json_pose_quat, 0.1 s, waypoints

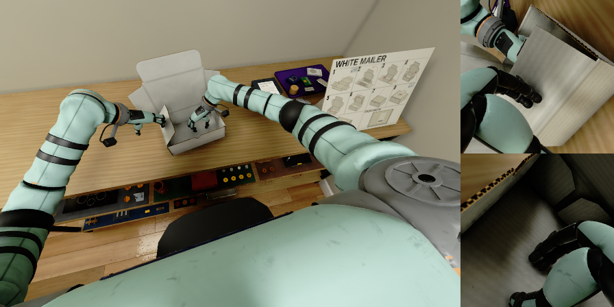R 526 -30 865, 0 0 -100, -4 100 0, 37, tips 13 15 104, 18 64 105, 3 64 105. L 501 142 957, 25 7 -97, -21 98 1, 75, tips 13 10 103, 17 -75 105, 3 -80 105. Base. Head -17 58. Camera 88 -20 1416, 44 -16 -88, -30 -95 2
{"right": {"position": [0.526, -0.030, 0.865], "rotation": [0.002, -0.019, 1.000, -0.001], "gripper": 0.037, "thumb": [0.013, 0.015, 0.104], "index": [0.018, 0.064, 0.105], "middle": [0.003, 0.064, 0.105]}, "left": {"position": [0.501, 0.142, 0.957], "rotation": [0.127, -0.102, 0.986, 0.021], "gripper": 0.075, "thumb": [0.013, 0.010, 0.103], "index": [0.017, -0.075, 0.105], "middle": [0.003, -0.080, 0.105]}, "base": [0.000, 0.000, 0.000], "head": [-0.302, 1.020]}

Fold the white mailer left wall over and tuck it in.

{"right": {"position": [0.525, -0.031, 0.857], "rotation": [0.002, -0.019, 1.000, -0.011], "gripper": 0.040, "thumb": [0.013, 0.014, 0.104], "index": [0.019, 0.069, 0.106], "middle": [0.003, 0.066, 0.105]}, "left": {"position": [0.506, 0.127, 0.951], "rotation": [0.144, -0.075, 0.987, 0.013], "gripper": 0.066, "thumb": [0.013, 0.007, 0.105], "index": [0.017, -0.068, 0.105], "middle": [0.003, -0.073, 0.105]}}
